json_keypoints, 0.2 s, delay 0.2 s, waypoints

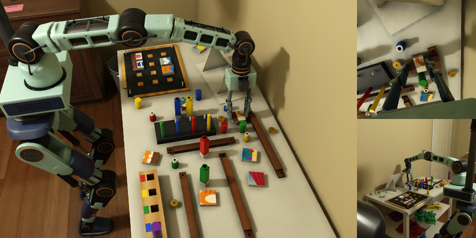R 713 -185 841, -1 -14 -99, 100 -3 0, 49. Base. Camera 383 -996 1730, 9 68 -73, 98 -17 -4
{"arm": {"points": [714.3, -167.9, 960.2, 678.9, -184.0, 841.5, 747.9, -186.2, 841.3]}, "base": [0.0, 0.0, 0.000]}

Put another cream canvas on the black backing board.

{"arm": {"points": [679.0, -142.4, 1020.3, 646.4, -157.4, 901.7, 708.4, -159.9, 901.2]}, "base": [-0.1, -0.1, 0.000]}
